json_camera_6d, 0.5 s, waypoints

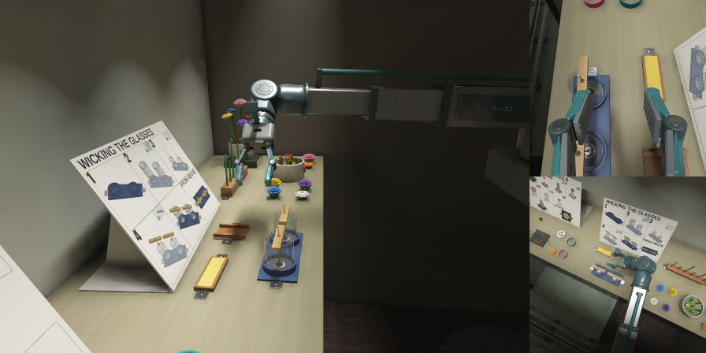R -24 4 729, -10 86 -50, -99 -2 17, 50. Base. Camera 408, -4 -95 -31
{"arm": {"position": [-0.024, 0.004, 0.729], "rotation": [-0.135, -0.511, -0.849, -0.986, -0.018, 0.167], "gripper": 0.050}, "base": [0.000, 0.000, 0.000]}

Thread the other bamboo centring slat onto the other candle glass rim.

{"done": true}
